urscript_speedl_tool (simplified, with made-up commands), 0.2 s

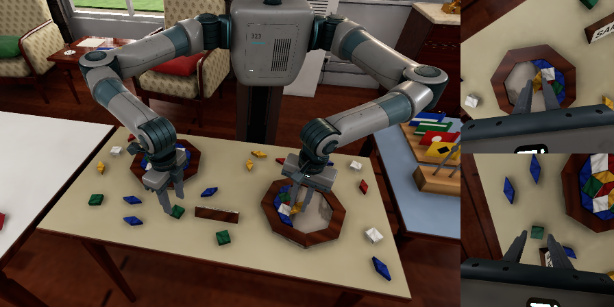R -163 638 468, 1 100 0, 44 0 90, 51. L 209 633 457, 0 100 0, -87 0 50, 23. Base. Camera 695, 0 68 73, 100 -1 0

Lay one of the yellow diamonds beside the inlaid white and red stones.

right: speedl(in_tool([0.000, -0.002, 0.066, 0.00, 0.00, 0.00]), a=5)
right: rq_move(153)
left: speedl(in_tool([-0.003, -0.004, 0.050, 0.00, 0.00, 0.00]), a=5)
left: rq_move(253)
set_base([0.000, 0.000, 0.00])
